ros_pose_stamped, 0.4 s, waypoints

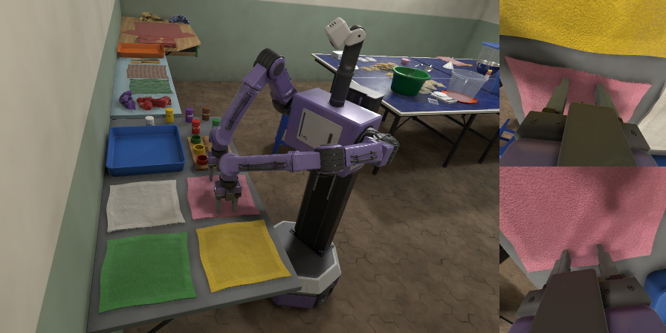R 453 -233 803, 0 0 -100, 88 -47 0, 51. L 547 -57 803, 0 0 -100, 88 -47 0, 52. Base. Camera 1150 612 1632, -60 -57 -57, -74 66 11
right_pose: {position: {x: 0.4525, y: -0.2326, z: 0.8031}, orientation: {x: 0.857, y: 0.516, z: 0.001, w: 0.000}}
right_gripper: {position: 0.0510}
left_pose: {position: {x: 0.5467, y: -0.0567, z: 0.8035}, orientation: {x: 0.857, y: 0.516, z: 0.001, w: 0.001}}
left_gripper: {position: 0.0516}
base: {forward: 0.0000, left: 0.0000, turn_left: 0.000}

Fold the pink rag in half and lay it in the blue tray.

right_pose: {position: {x: 0.4527, y: -0.2329, z: 0.7962}, orientation: {x: 0.857, y: 0.516, z: 0.001, w: 0.000}}
left_pose: {position: {x: 0.5468, y: -0.0569, z: 0.7966}, orientation: {x: 0.857, y: 0.516, z: 0.001, w: 0.001}}
